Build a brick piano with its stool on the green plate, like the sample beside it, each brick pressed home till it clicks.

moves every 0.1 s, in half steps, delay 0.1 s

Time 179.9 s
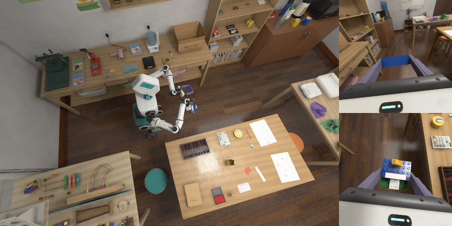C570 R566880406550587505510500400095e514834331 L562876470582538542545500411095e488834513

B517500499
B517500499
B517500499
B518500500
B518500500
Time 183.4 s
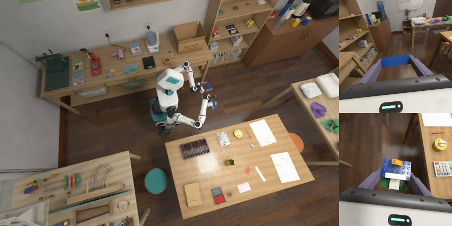C570 R623880417550587504508500400095e569834343 L619876481583538541544500410095e546834525

B510500499
B510500500
B510500500
B509500499
B509500499
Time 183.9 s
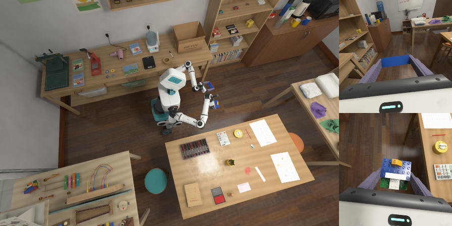C570 R628880417550587504508500400095e574834344 L625876482583538540544500410095e551834526

B509500500
B508500500
B508500500
B508500499
B507500499
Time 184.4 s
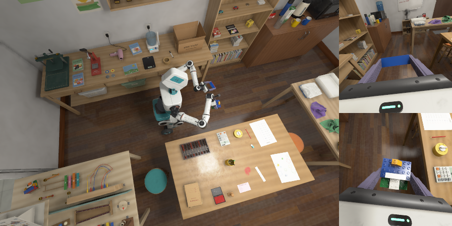C570 R632880418550587504508500400095e578834345 L629876483583538540544500410095e556834527

B506500500
B506500500
B506500500
B506500500
B506500500
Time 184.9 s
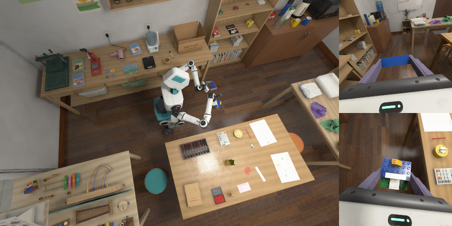C570 R636880419550587504507500400095e581834345 L633876483583538540543500410095e559834528

B505500500
B505500500
B504500499
B504500499
B503500500
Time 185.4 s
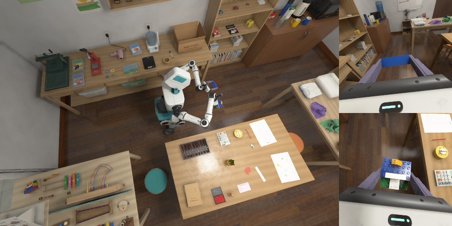C570 R639880419550587504507500400095e584834346 L636876484583538540543500410095e562834528

B503500500
B503500500
hold
B502500500
hold
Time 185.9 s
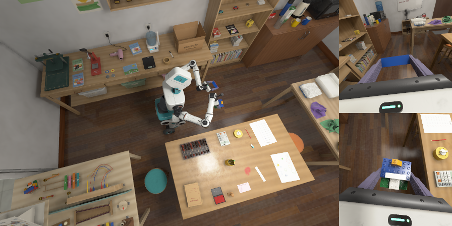C570 R640880420550587504507500400095e585834346 L637876484583538540543500410095e563834528

hold
B501500500
hold
hold
B501500500
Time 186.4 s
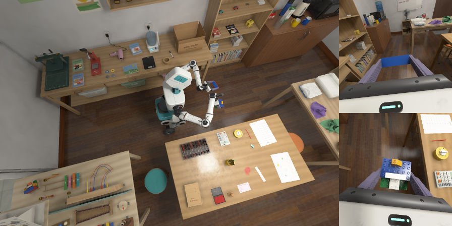C570 R641880420550587504507500400095e585834346 L638876484583538540543500410095e563834528

B503500501
B505500501
B507500501
B507500501
B508500502
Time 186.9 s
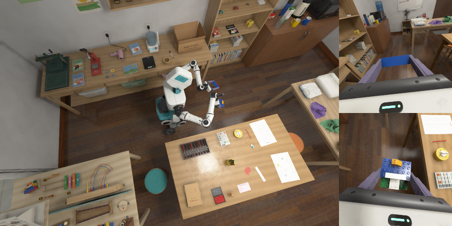C570 R643880421550587504508500400095e588834347 L640876485583538540543500410095e566834529

B509500502
B510500502
B510500501
B510500501
B510500502
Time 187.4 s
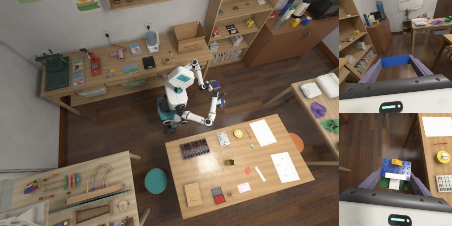C570 R647880422550587504508500400095e593834349 L644876487583538541544500410095e569834531

B510500502
B509500502
B509500502
B508500502
B507500501
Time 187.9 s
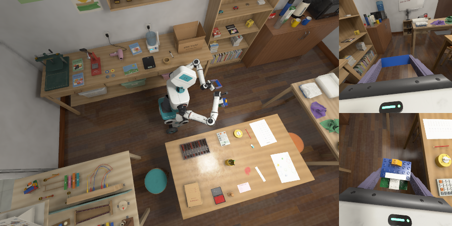C570 R653880425550587505509500400095e600834351 L649876489583538541545500411095e575834533

B506500501
B504500501
B503500500
hold
hold
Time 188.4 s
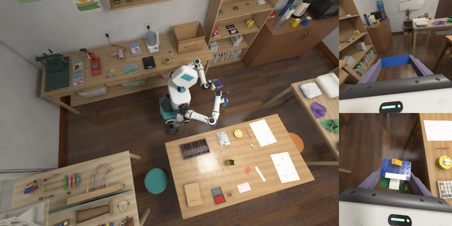C570 R656880426550587505509500400095e602834351 L652876490583538542545500411095e577834533

B501500501
B503500501
B505500501
B506500501
B507500501
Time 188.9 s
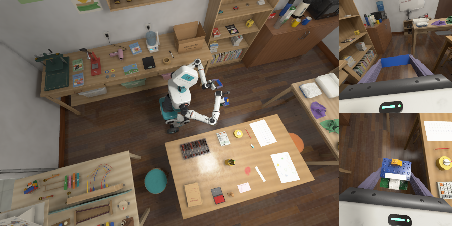C570 R657880427550587505509500400095e604834352 L653876491583538542545500411095e578834534

B508500501
B509500502
B509500502
B509500502
B510500502
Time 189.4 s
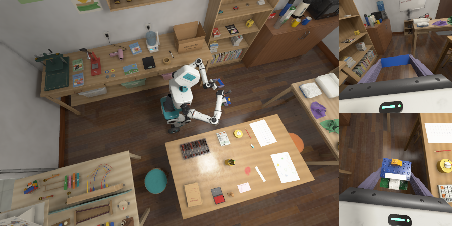C570 R661880428550587505510500400095e608834354 L657876493582538542546500411095e581834535

B511500502
B510500502
B509500501
B509500501
B509500502
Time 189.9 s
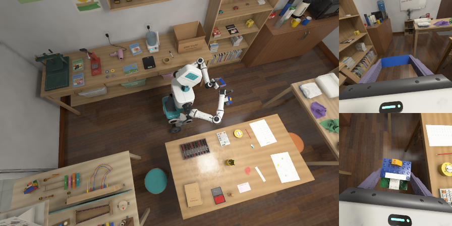C570 R667880431550587505511500401095e615834356 L662876495582538543546500411095e587834537

B507500502
B506500501
B505500500
B504500501
hold
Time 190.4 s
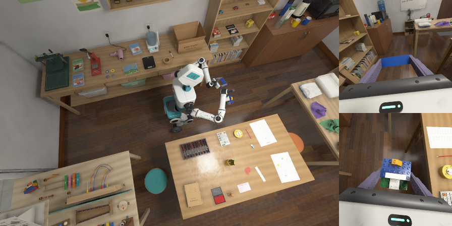C570 R671880432550587506511500401095e619834357 L665876497582538543547500412095e590834538

hold
B501500500
B502500500
B504500500
B506500501
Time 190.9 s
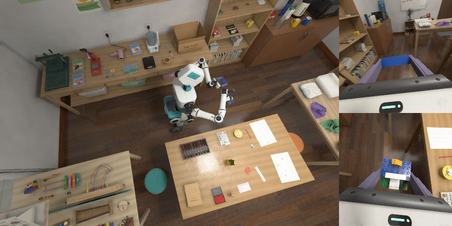C570 R671880433550587506511500401095e620834357 L666876497582538543547500412095e590834539

B507500501
B508500502
B508500502
B509500502
B510500501
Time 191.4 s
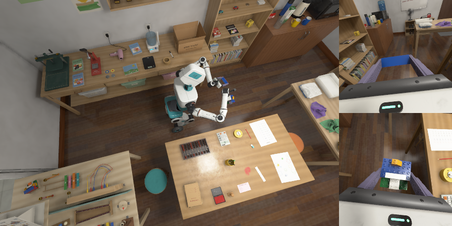C570 R675880435550587506512500401095e624834359 L670876499582538544547500412095e594834540

B510500501
B510500502
B510500502
B510500502
B509500502
